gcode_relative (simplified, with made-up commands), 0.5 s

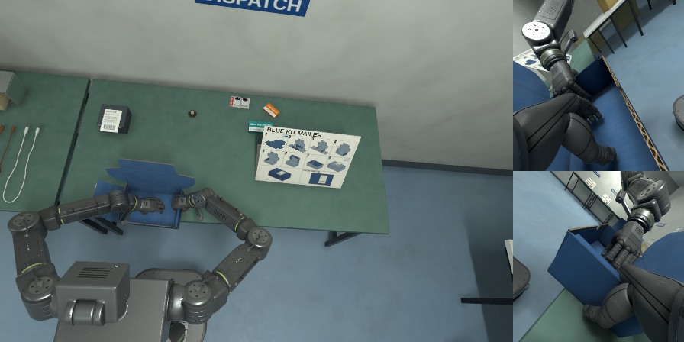R 442 -75 813, 0 10 -100, 0 100 10, 7, tips 19 24 104, 16 44 104, 4 44 104, -11 44 102, -24 44 92. L 419 34 824, 0 -1 -100, -19 98 -1, 50, tips 13 -9 105, 18 -71 106, 3 -71 105, -10 -72 102, -23 -74 91. Base. Camera 96 -260 2227, 36 -10 -93, 3 -99 12

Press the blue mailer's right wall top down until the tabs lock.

T1 G91 G1 X0.0 Y0.0 Z-0.5 A0.0 B0.0 C0.0 S0.0
T1 M100 (thumb) 0.0 1.2 -0.1
T2 G91 G1 X-22.2 Y-44.7 Z66.7 A0.9 B-14.5 C1.3 S48.1
T2 M100 (thumb) -0.2 -1.1 0.0
T2 M100 (middle) -0.5 1.0 -0.1
